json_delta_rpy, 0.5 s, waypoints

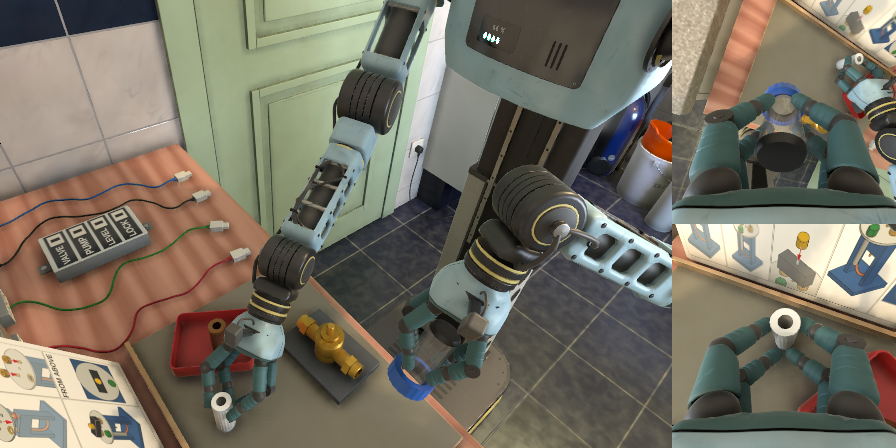R 660 5 56, 69 28 -67, 38 -93 0, 22, tips 19 -18 131, 19 20 131, -19 9 128, -19 -9 128. L 480 181 221, 42 -6 -91, 36 -91 23, 15, tips 19 14 131, 19 -17 130, -19 -19 131, -19 17 131. Base. Camera 763 298 688, -51 -52 -68, -75 66 7

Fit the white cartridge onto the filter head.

{"right": {"position": {"x": -10.9, "y": 0.0, "z": 59.6}, "rotation": {"roll": -0.1, "pitch": 0.2, "yaw": 2.1}, "grip": 0.03, "thumb": {"thumb_x": 0.0, "thumb_y": 31.6, "thumb_z": -17.7}, "index": {"index_x": 0.0, "index_y": -45.6, "index_z": -30.1}, "middle": {"middle_x": 0.0, "middle_y": -31.1, "middle_z": -21.8}, "ring": {"ring_x": 0.0, "ring_y": 31.1, "ring_z": -21.8}}, "left": {"position": {"x": 0.1, "y": 0.0, "z": 0.0}, "grip": 0.00, "thumb": {"thumb_x": -0.9, "thumb_y": -8.9, "thumb_z": -3.4}, "index": {"index_x": 3.0, "index_y": 12.1, "index_z": -4.1}, "middle": {"middle_x": 3.0, "middle_y": 15.0, "middle_z": -6.0}, "ring": {"ring_x": 3.0, "ring_y": -12.8, "ring_z": -5.2}}}
